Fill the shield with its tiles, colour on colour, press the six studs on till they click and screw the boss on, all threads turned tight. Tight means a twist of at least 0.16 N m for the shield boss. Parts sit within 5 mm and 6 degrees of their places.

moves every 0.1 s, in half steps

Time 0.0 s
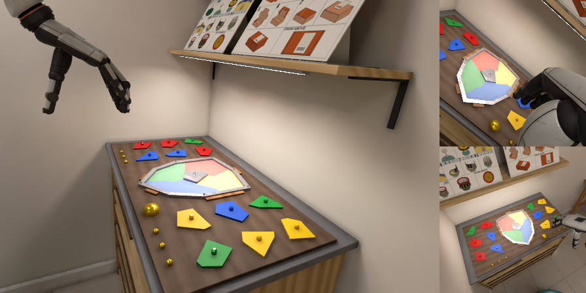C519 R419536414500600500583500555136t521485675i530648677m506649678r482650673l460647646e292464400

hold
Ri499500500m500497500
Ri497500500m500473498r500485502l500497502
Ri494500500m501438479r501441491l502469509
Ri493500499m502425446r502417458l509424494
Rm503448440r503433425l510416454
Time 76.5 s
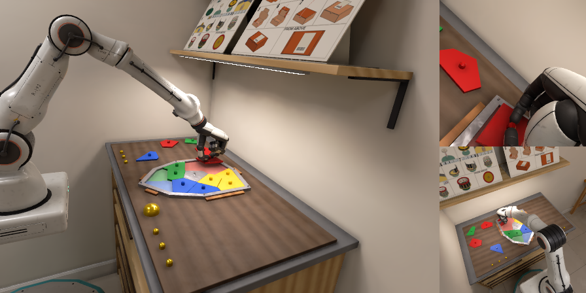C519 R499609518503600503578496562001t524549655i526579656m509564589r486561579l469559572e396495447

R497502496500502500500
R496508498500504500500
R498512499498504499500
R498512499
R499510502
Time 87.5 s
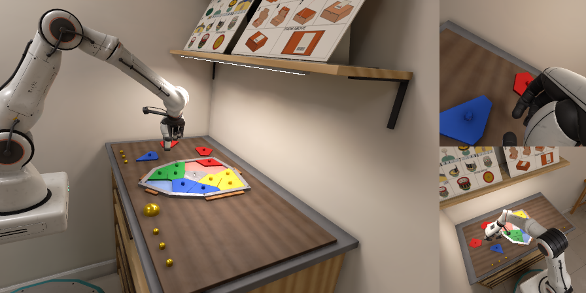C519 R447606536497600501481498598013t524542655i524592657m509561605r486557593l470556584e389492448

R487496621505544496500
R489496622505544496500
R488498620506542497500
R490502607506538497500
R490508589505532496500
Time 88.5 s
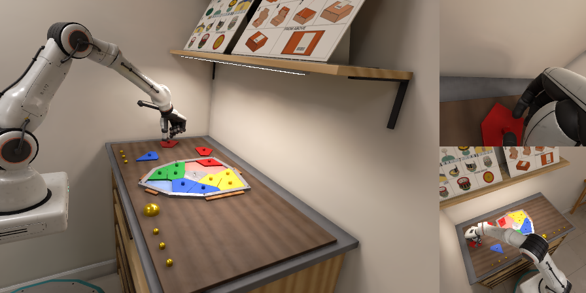C519 R444610575501600503528496596013t524542655i524592657m509561605r486557594l470555585e386498466

hold
R499510497t500503500i500497500
R500522496t500505500i501495500
R498524495i501495500
R500518496t500503500i501495500
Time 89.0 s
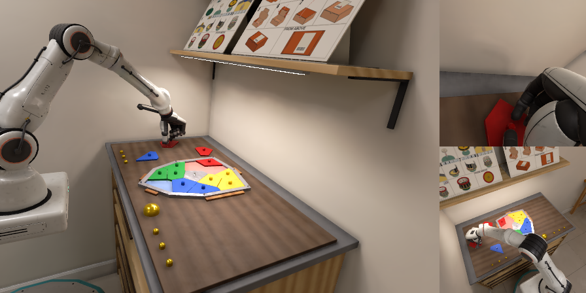C519 R444614575501600504528496596006t524546655i525587657m509561605r486557594l470555585e386499467

R499510497t500502500i500495500
Rt500502500i500495500
Rt500502500i500495500
R499502497t500497500i501495500
Rt500497500i501495500
Rt500501500i500500499
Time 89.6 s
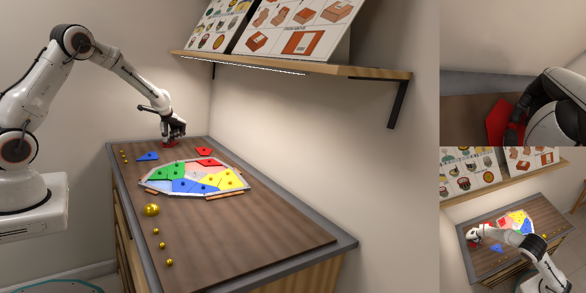C519 R444614575501600504528496596003t525546654i526579656m509561605r486557594l470555585e387500467

Rt500506499i500499499m500500497r500501497l500500497
Rt500506498m500499495r500500496l501500496
R499498497t500505499i500497499m500500495r500500496l501501496
R499488497i500496499m500500495r500500496l501501496
R499476497500502500500m500500495r500500496l501501496
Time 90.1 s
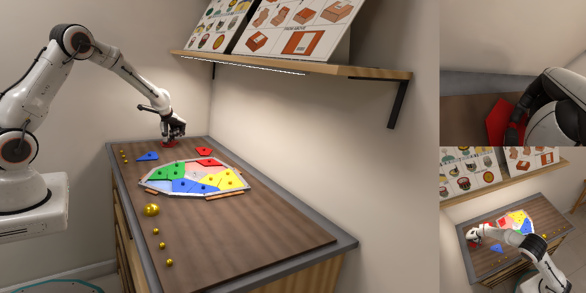C519 R444613575501600504528496596000t524549654i526580656m509561598r486557588l470556579e387499467

R502460492500508500500t501505498m500500496r500501496
R506454485500514500500i501496498m500500496r500501496l500501497
R510458476500524500500m500500496r500501496l500501497
R514464469500532500500m500500496r499501496l500501497
R515478467500534500500
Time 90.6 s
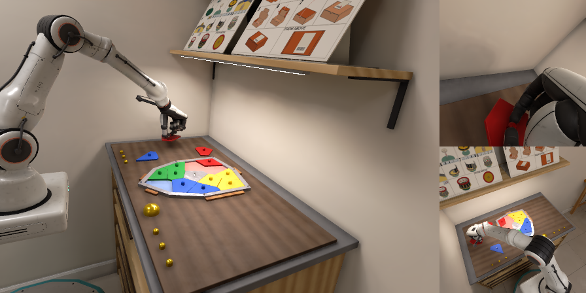C519 R446604571501600504544496590000t524549654i526580657m509561592r486558582l470558574e382495461

R515492467498534499500m500502498r499502498l500501498
R514500469498534499500
R514498469498534499500
R515496467498534499500m500501499r500502499
R516498465498536499500
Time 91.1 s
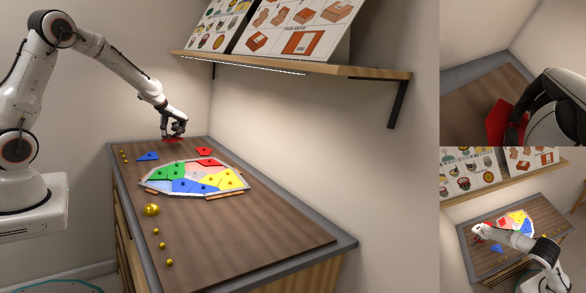C519 R451603561502600503573497568001t524549654i526580657m509564589r486561580l469559572e378492458

R518500462498540499500
R523498456498548499500
R526498450499554497500
R527498448499556497500
R525500448498556499500
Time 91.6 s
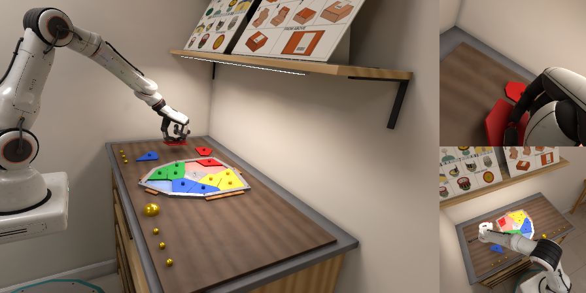C519 R458603549503600503596496527001t524549654i526580657m509564589r486561580l469559572e376491457

R525500448497558501500
R528500447496558500500
R528500447496558498500
R527500448496556498500
R525500448497556501500
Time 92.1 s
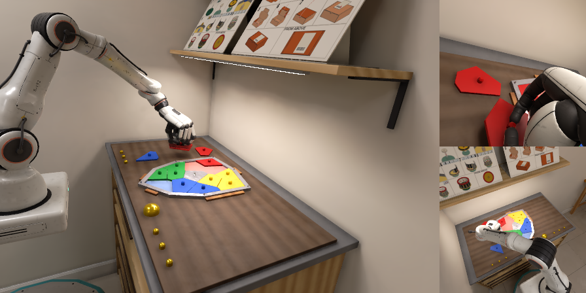C519 R465603536504600501597496474001t524549654i526580657m509564589r486561580l469559572e379493461

R525500448497558501500
R526500446497558501500
R528500447497556501500
R528500447497556501500
R525502448497556501500
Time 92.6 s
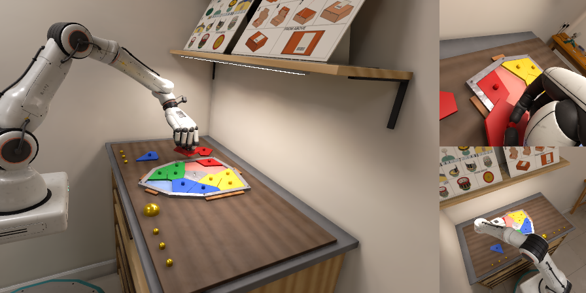C519 R472603522504600499570496429001t524549654i526580657m509564589r486561580l469559572e386499466

R526502446497558501500
R526500446497558501500
R525500448499556502500
R525504448499556502500
R523514456499548502500
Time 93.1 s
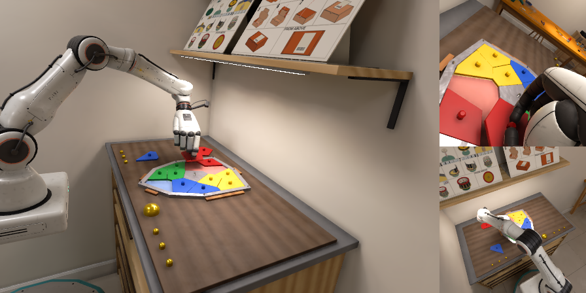C519 R479604509502600497525497403001t524549654i526580657m509564589r486561580l469559572e397507470

R518522464499538502500
R512526472499528502500
R507522481499516502500
R502512492
R499502497498502499500
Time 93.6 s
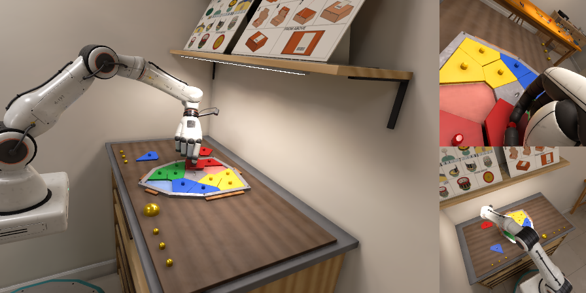C519 R482609504500600496507496400001t524549654i526580657m509564589r486561580l469559572e404513471

hold
R499498497
R499500497
R498502499502504501500
R499506502502506501500
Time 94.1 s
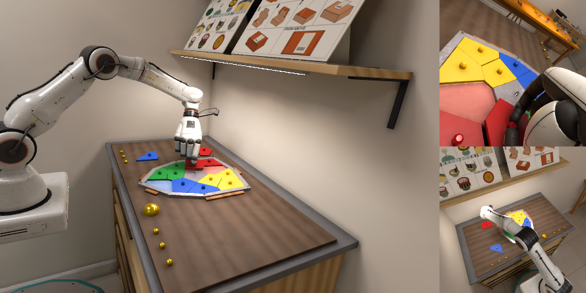C519 R482610504500600496504496400001t524549654i526580657m509564589r486561580l469559572e404513472

R500510500
R499510497500502500500
R499508497
R499506497
R499508497t502504499
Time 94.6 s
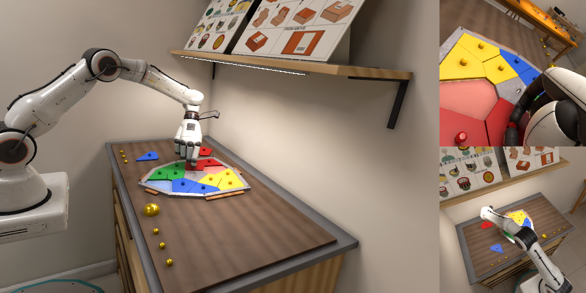C519 R482612505500600496503496400001t524549654i526579656m509564589r486561580l469559572e405515473

R499506497
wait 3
Rt500503499i500497499
R499498497t500501500i500499500
R499496497t500499500i500501500
R499494497t500498500i500502500
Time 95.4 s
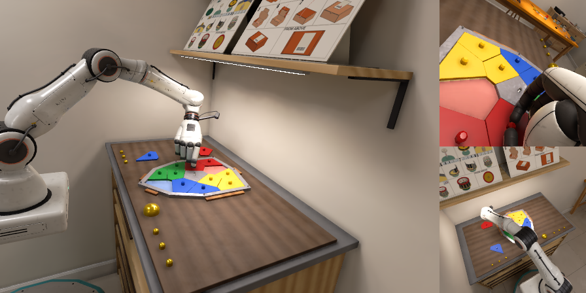C519 R482613505500600496503496400003t525548655i526581657m509564589r486561580l469559572e405515473

R499484497t500498500i500502500
R496474498t501497500i500503500
R485466503500506500500t500493500i499509500m500499505r500498503l500499502
R467466512500514500500t500495500m500499508r500496505l500499505
R443478522500524500500i499506500m500499508r500496506l501496506
